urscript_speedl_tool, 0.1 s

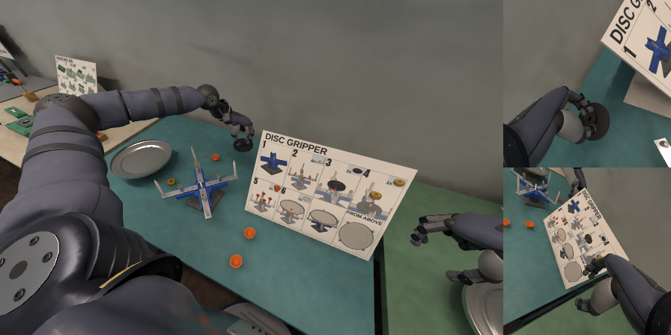R 337 340 105, 0 100 0, -26 0 96, 46, tips 15 16 124, 24 77 126, 6 77 125, -10 40 66, -22 39 59. L -34 426 554, 0 100 0, -87 0 -50, 23, tips 15 -28 124, 24 -65 126, 7 -66 125, -10 -42 56, -22 -42 51. Base. Head 30 46. Camera 586, 0 72 69, 100 0 0

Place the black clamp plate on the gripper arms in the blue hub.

speedl(in_tool([0.000, 0.000, 0.000, 0.00, 0.00, 0.00]), a=5) # right
rq_move(134) # right
set_thumb([0.000, 0.000, 0.000]) # right
set_index([0.000, 0.000, 0.000]) # right
set_middle([0.000, 0.000, 0.000]) # right
set_ring([0.000, 0.000, 0.000]) # right
set_little([0.000, 0.000, 0.000]) # right
speedl(in_tool([0.061, 0.234, -0.013, 0.00, 0.00, 0.00]), a=5) # left
rq_move(235) # left
set_thumb([0.000, 0.000, 0.000]) # left
set_index([0.000, 0.000, 0.000]) # left
set_middle([0.000, 0.000, 0.000]) # left
set_ring([0.000, 0.000, 0.000]) # left
set_little([0.000, 0.000, 0.000]) # left
set_base([0.000, 0.000, 0.00])
set_head([0.00, 0.00])
